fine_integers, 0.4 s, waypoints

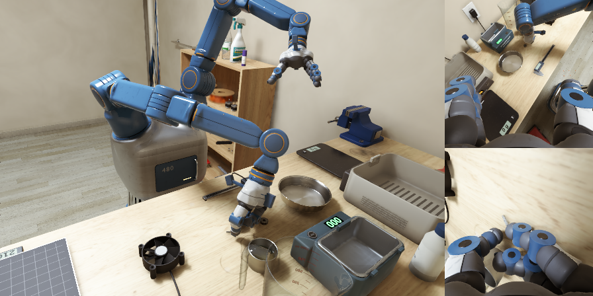R 653 -53 15, 15 -45 -88, -27 84 -47, 0, tips 0 -34 116, 15 -8 109, -15 -19 88. L 444 287 303, 53 -52 -67, -78 -62 -14, 115, tips 0 72 116, 15 -71 117, -15 -71 117. Camera 1033 -416 495, -72 53 -46, 57 82 6
65262,-5328,1466,-4625,29399,-7327,0,0,-3413,11560,1504,-756,10869,-1533,-1946,8825,44372,28738,30277,23717,-12360,11354,11460,0,7197,11557,1520,-7067,11728,-1520,-7067,11728

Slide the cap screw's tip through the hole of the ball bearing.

65259,-5329,643,-4628,29385,-7313,0,0,-3414,11640,1583,-951,10785,-1527,-1912,8862,44388,28762,30262,23714,-12360,11358,11460,0,7198,11557,1520,-7068,11728,-1520,-7068,11728
